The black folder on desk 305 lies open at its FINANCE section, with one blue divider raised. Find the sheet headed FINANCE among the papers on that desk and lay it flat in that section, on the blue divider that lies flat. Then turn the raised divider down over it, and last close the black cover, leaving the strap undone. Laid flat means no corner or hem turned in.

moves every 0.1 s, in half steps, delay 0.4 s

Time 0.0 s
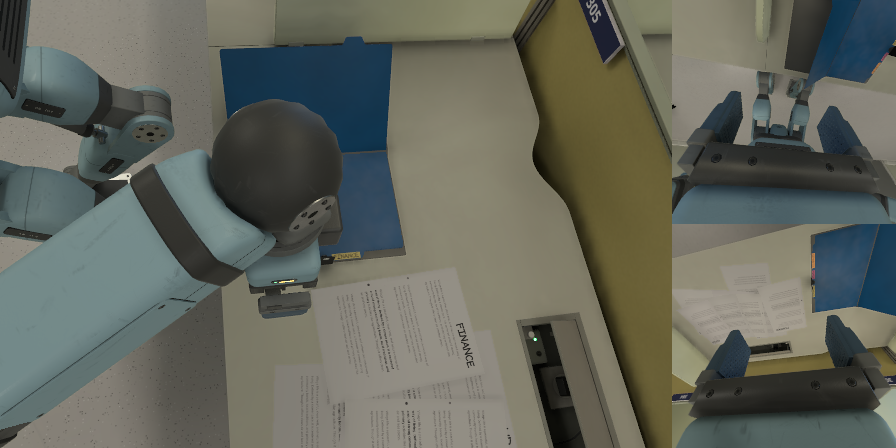C568 R499609281500600500487500599094e418589229 L493612427500600500513500401094e442580512

hold
R502502501
R504508508504504501500
R508516519512510502500
R510526532520516504500
R515538545529524506500
R517544558536532509500e512510502
R520548568543540514500e513510503
R523548576548550521500e517518501
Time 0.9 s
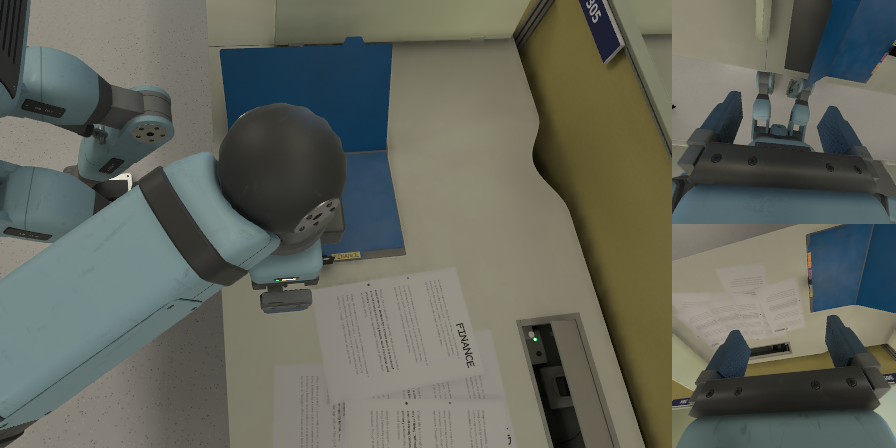C568 R500610283500600503489497599094e419589229 L493612427500600500513500401094e442580512

R527548581551560529500e522522502
R532546581557568538500e519520502
R538544577559576548500
R547542569559584558500
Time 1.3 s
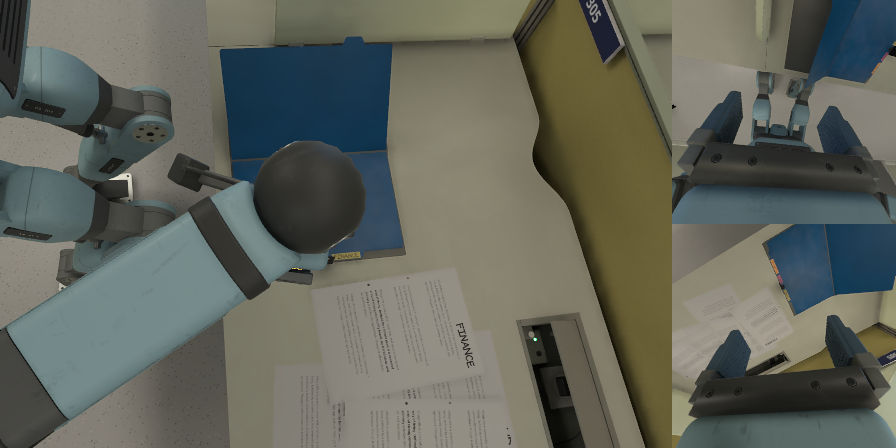C568 R503619294497596526510474596094e421592229 L493612427500600500513500401094e442580512

R555544555561588568500
R565550537560592575500e516530500
R571560517560594582500
R572572500557594588500
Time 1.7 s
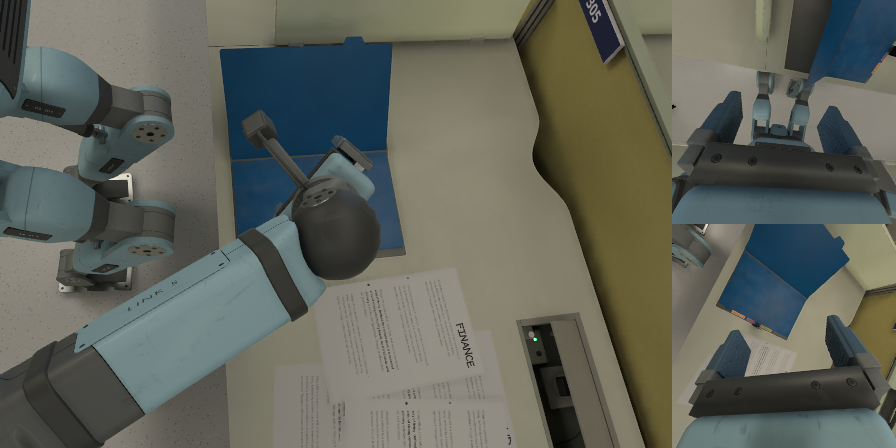C568 R511630313498574568567451556094e426596230 L493612427500600500513500401094e442580512

R570586480555592588500
R564600462553592587500
R552612449550590584500
R538620441544586579500
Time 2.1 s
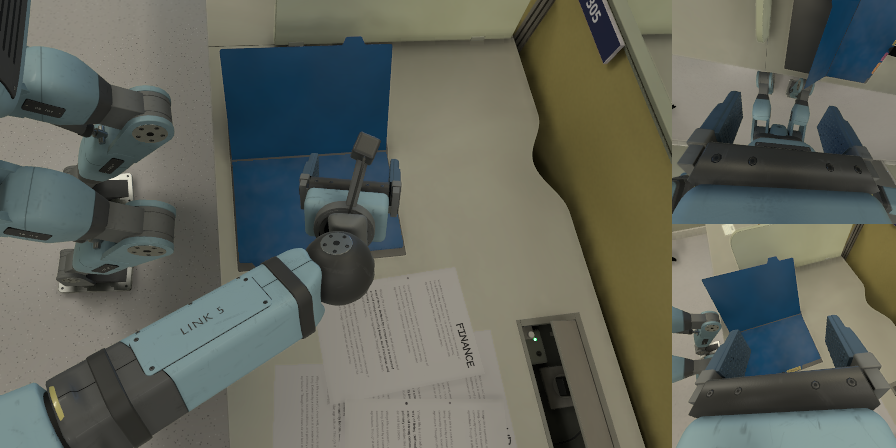C568 R525641322522542588598493479094e430603230 L493612427500600500513500401094e442580512

R521620437539580573500
R506616438533574563500
R496608442527566556500
R488594449522556546500
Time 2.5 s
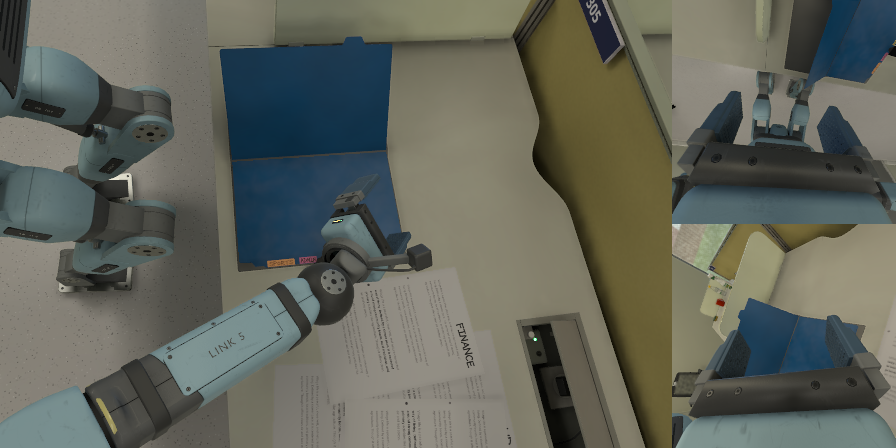C568 R538663315556534576545564438094e433611231 L493612427500600500513500401094e442580513

R483576458517546537500
R484556469511534527500
R488536480506522518500
R494516492
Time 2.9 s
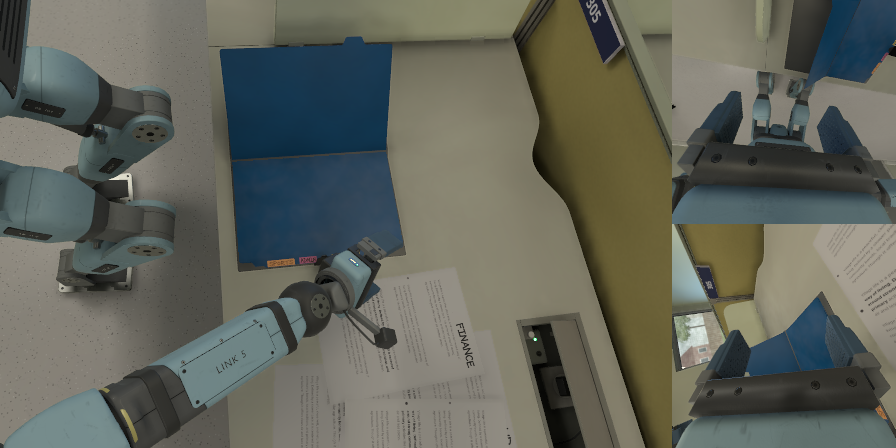C568 R541688302571550549474584453094e434617231 L493612427500600500513500401094e442580513

hold
R500500500
R500500500500500500500
hold
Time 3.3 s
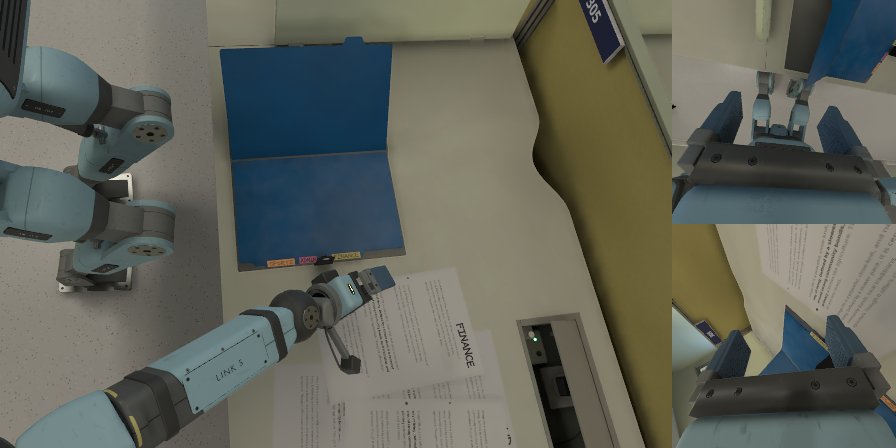C568 R538701295571560536447580472094e434619230 L493612427500600500513500401094e442580513

R500504500500500500496
R498510499
R494520498500500500474
R489534494
R488542493500500500475
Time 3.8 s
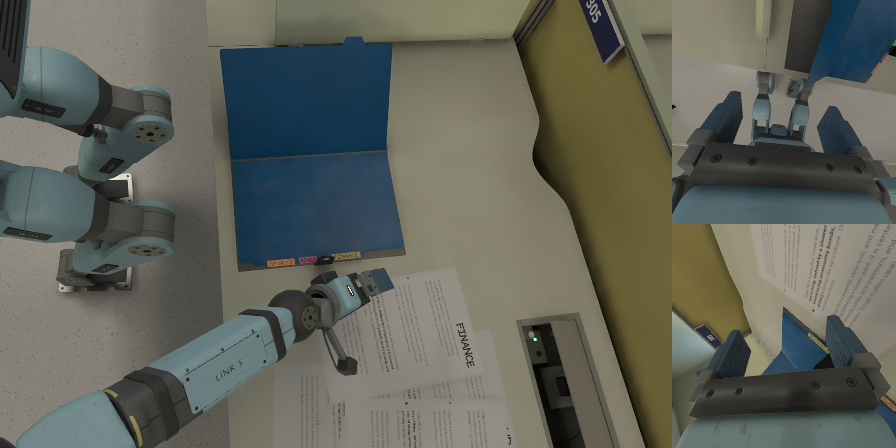C568 R537702294571561535445579473094e434620230 L493612427500600500513500401094e442580513

R488546493
R489544494500500500491
R493538496
R496528499
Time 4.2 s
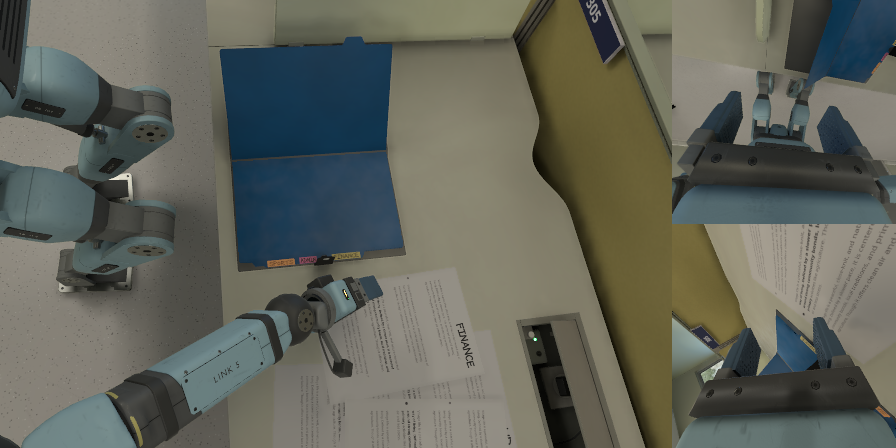C568 R535708293571562534445579473056e434624230 L493612427500600500513500401094e442580513

R497520500
R498514499
R500510500
hold
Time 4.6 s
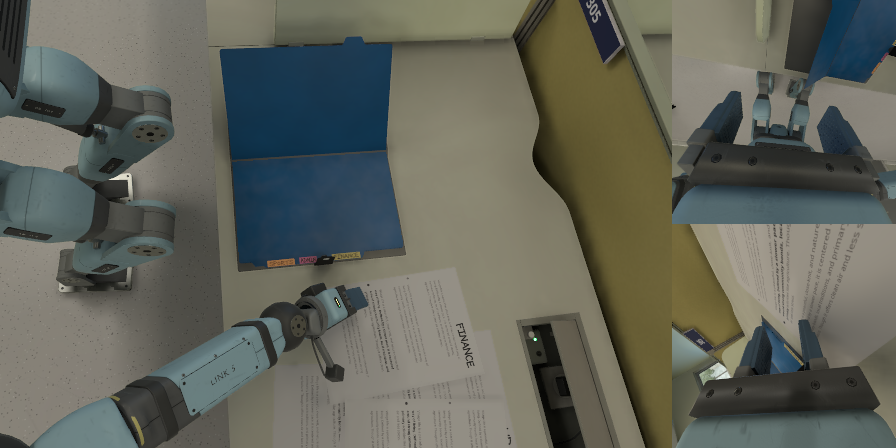C568 R533717292571562534445579473036e432631229 L493612427500600500513500401094e442580513

hold
hold
R494508498
R486506499
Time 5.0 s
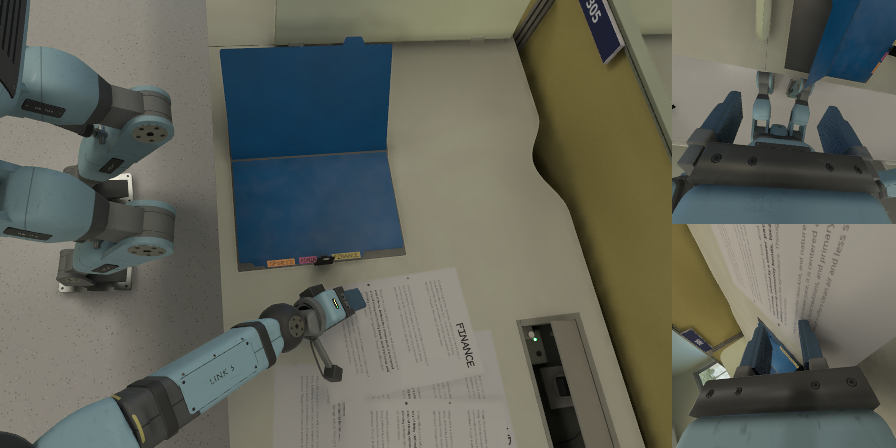C568 R533718292571561535445579473035e432634230 L493612427500600500513500401094e442580513

R468506495
R448504491500502500500
R429504489
R419504488499502502500
R413504486500504503500
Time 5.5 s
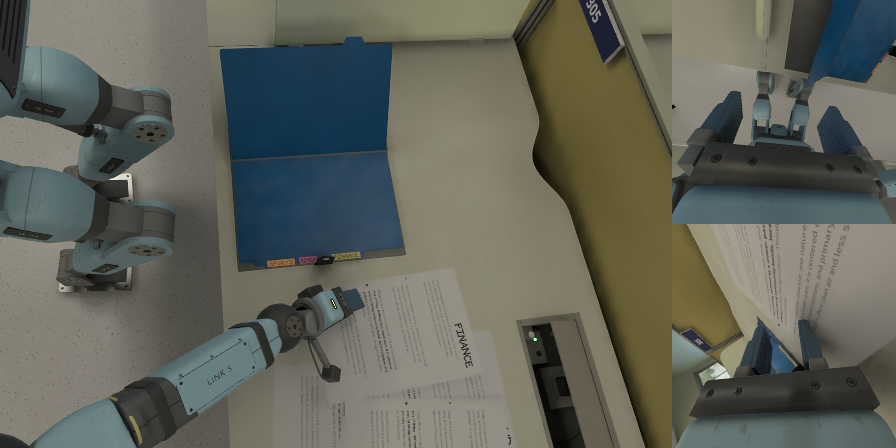C568 R532718292571561534445579473035e431634229 L493612427500600500513500401094e442580513

R410504486
R409504488500502500500
R412504488500504500500
R412504488
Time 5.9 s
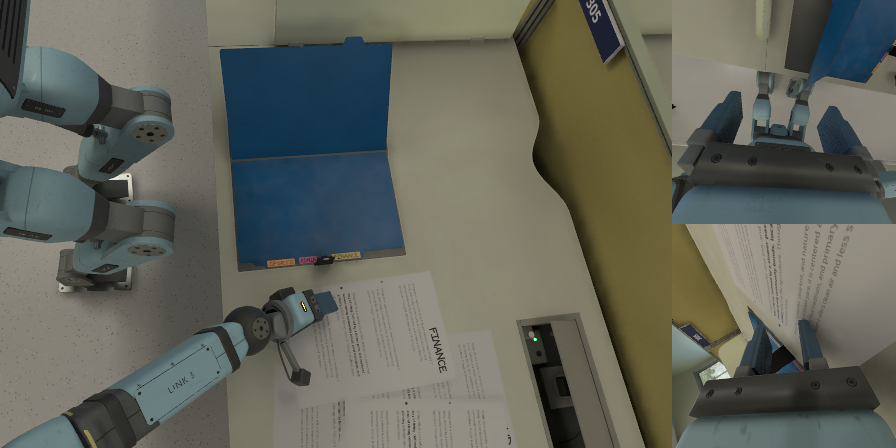C568 R520718291572561534445579474035e419635223 L493612427500600500513500401094e442580513

R414504489
R424502489500502500500
R439500489
R458496489501502498500
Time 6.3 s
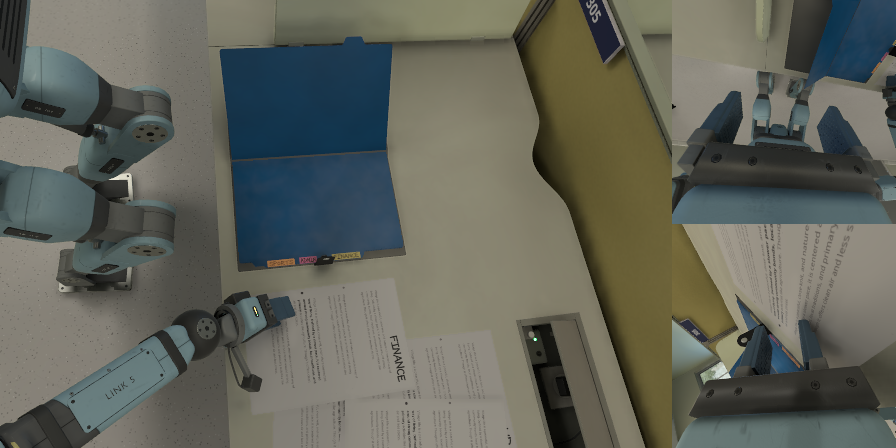C568 R499718288573561531444579475035e405632219 L493612427500600500513500401094e442580513

R470490486504500495500
R470490473504500488500e454488496 Le500500500
R461492463507500482500
R454494458509500479500
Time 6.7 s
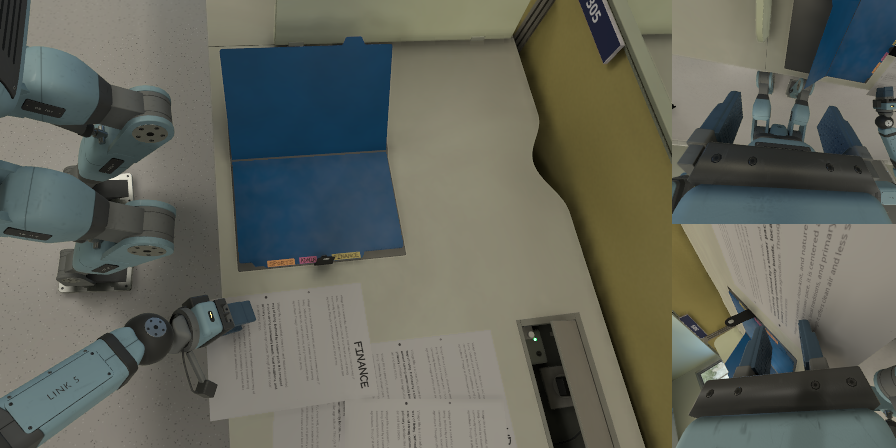C568 R484718286573561530444579476036e395626216 L493612427500600500513500401094e442580513

R451500455509500479500
R454504455511500478500
R457510455511500473500e499488502
R462518461513498472500e533496501
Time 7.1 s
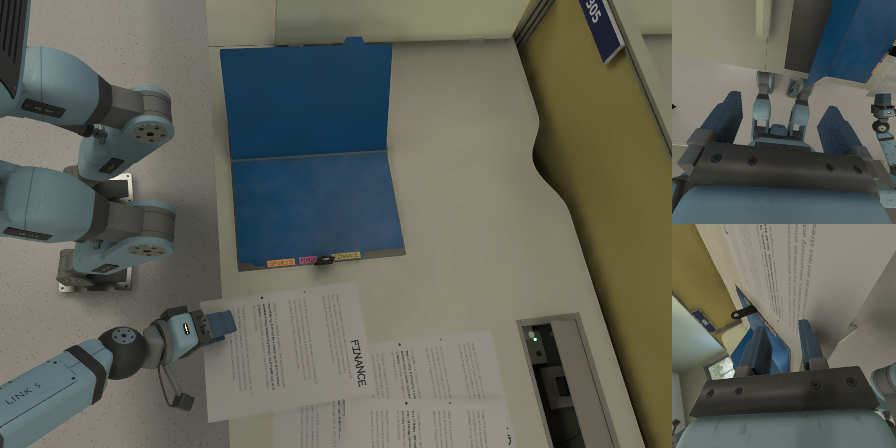C568 R476716281577556531449583478036e385623216 L493612427500600500513500401094e442580513

R476528473513498472500e556518501
R487532481511500473500e563530502
R493526489508500481500e552530503
R497516495504500488500
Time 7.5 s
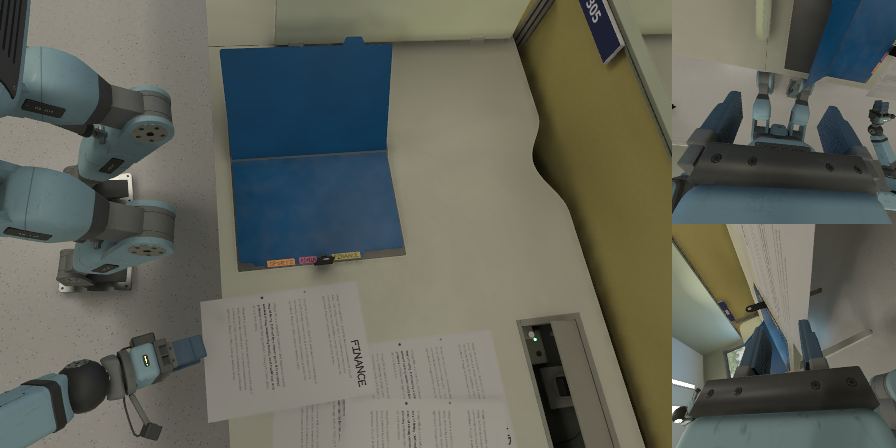C568 R466717271585539534464592485036e378620216 L493612427500600500513500401094e442580513

hold
hold
hold
hold
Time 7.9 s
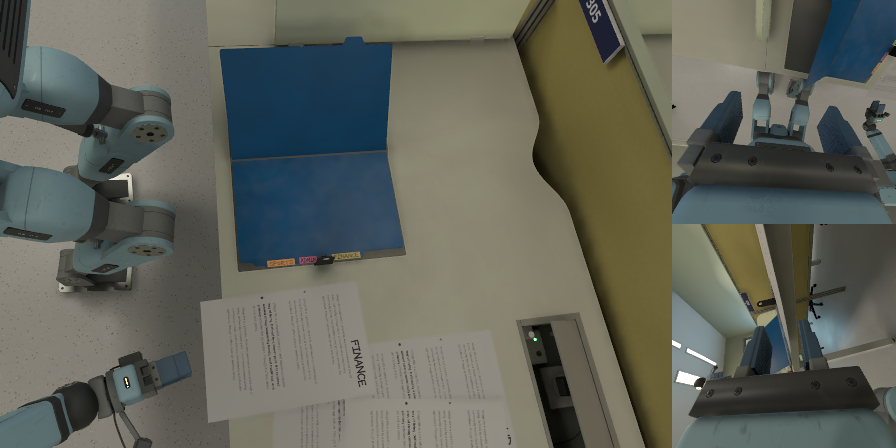C568 R461723265591516538485599494036e390625216 L493612427500600500513500401094e443580513

R508500499
R517500501500500500495
R529500503500498500500
R539500503
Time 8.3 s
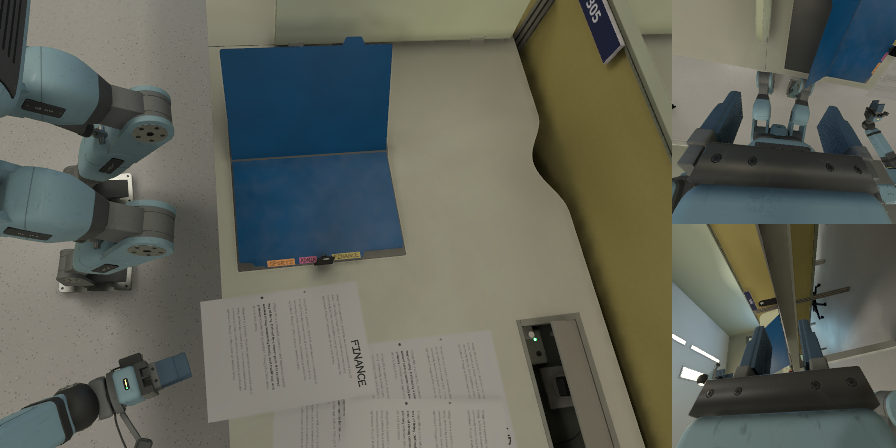C568 R460724265591514538487599495036e391626216 L493612427500600500513500401094e443580513

R543500504500498500495
R542500506500496500500
R533500504500498500496
R522500502
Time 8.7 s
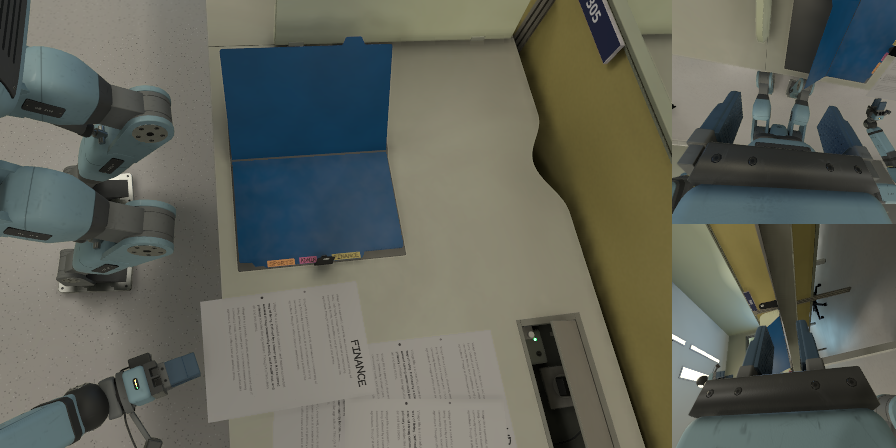C568 R465724265591514539487599495031e393627216 L493612427500600500513500401094e443580513

R510500500
hold
R500500500
R500500500500500500495
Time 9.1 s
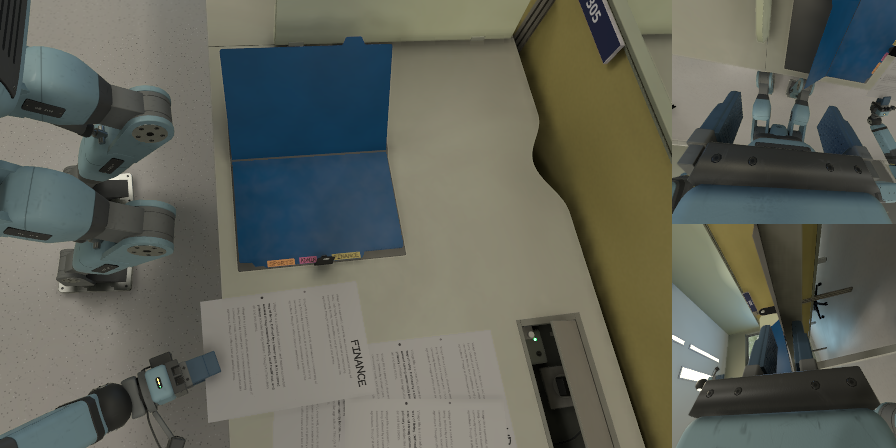C568 R473724266590514540487599495022e396629217 L493612427500600500513500401094e443580513

hold
R500500500500498500495
hold
R500500500500500500497
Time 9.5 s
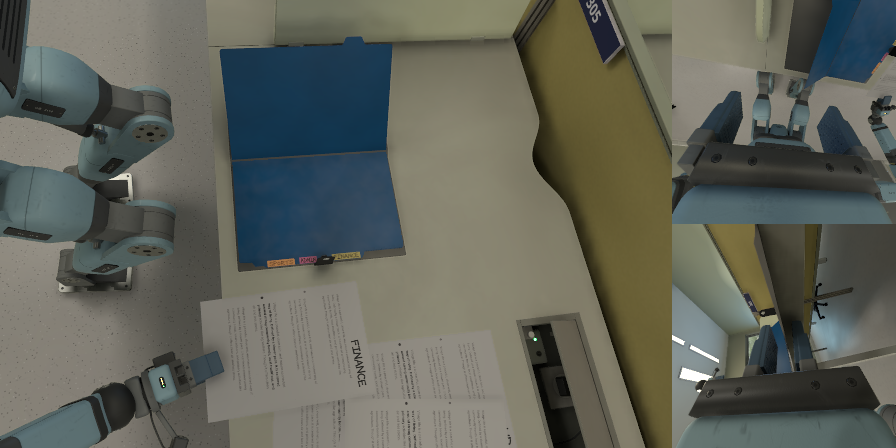C568 R474724266591514540487599495017e397629217 L493612427500600500513500401094e443580513

hold
R500500500500500500497
hold
R500500500500500500497
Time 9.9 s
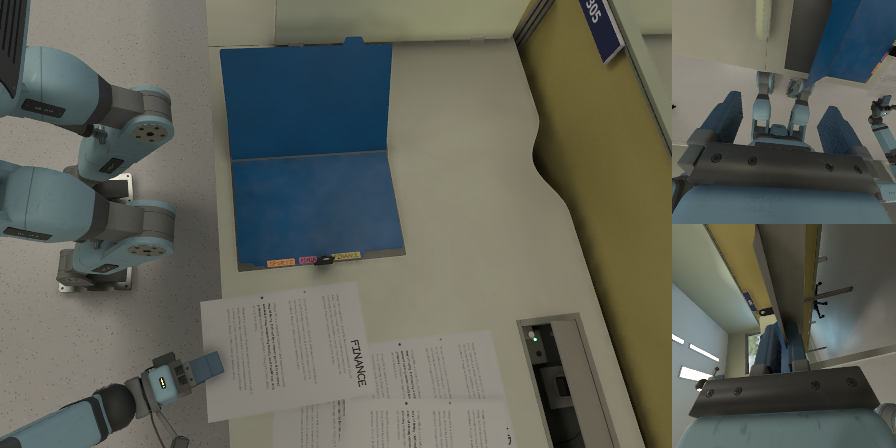C568 R474724266590514541487599494008e397629217 L493612427500600500513500401094e443580513

hold
hold
R500500500500500500505
hold
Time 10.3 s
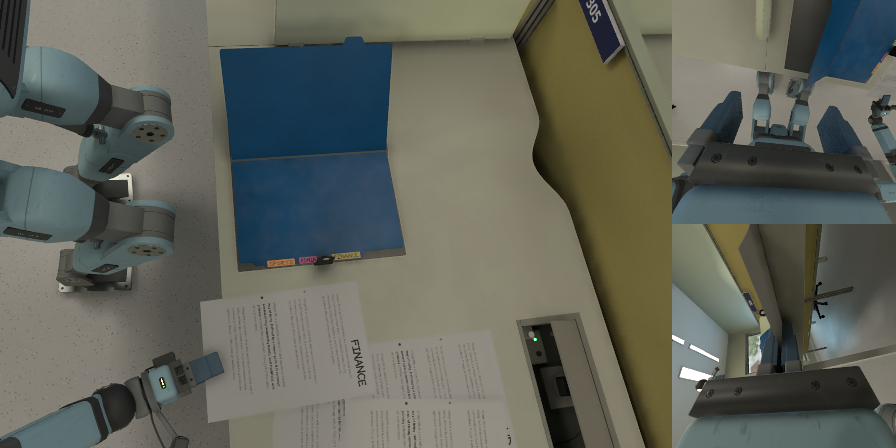C568 R474724266590514541487599494002e397629217 L493612427500600500513500401094e443580513

hold
hold
hold
R502490501
R504476501
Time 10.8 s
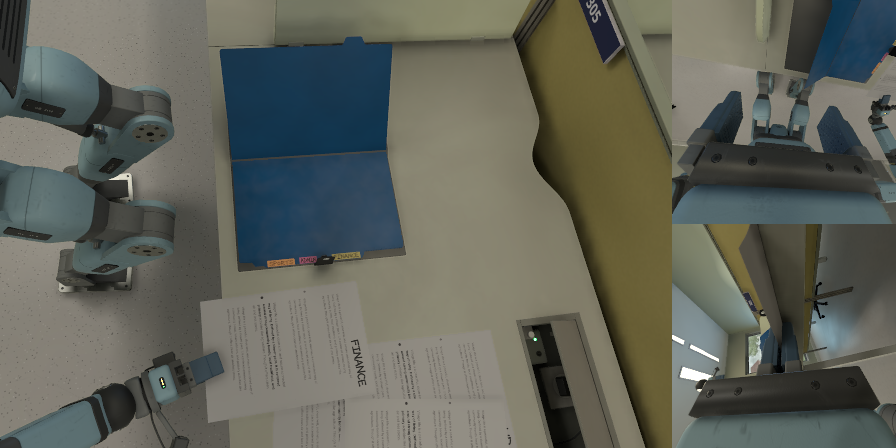C568 R474724266590514541487599495002e397629217 L493612427500600500513500401094e443580513

R507460501500502497500
R510444500
R514424501503502497500
R517406504502502494500
R520394504504502493500
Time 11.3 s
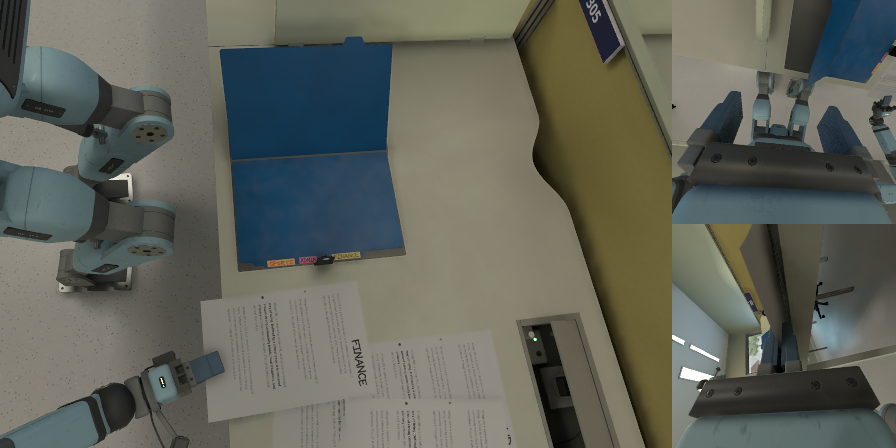C568 R475721266590514541487599494002e395628217 L493612427500600500513500401094e443580513

R522388505505502491500
R523382506504502488500
R524380509504500488500e444480506
R525384517504500488500e454492506
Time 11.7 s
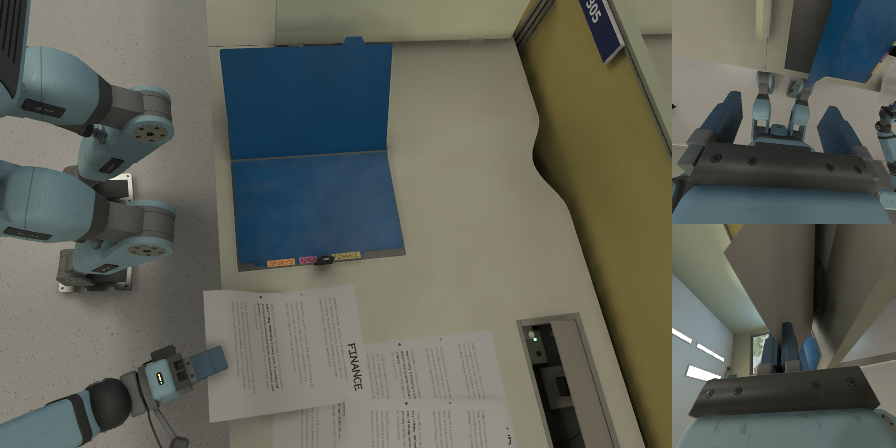C568 R478702266592510539491599496002e384621216 L493612427500600500513500401094e443580513

R524390530504500488500e466498503
R523404547505500491500e486508501
R522418565505500491500
R520440586
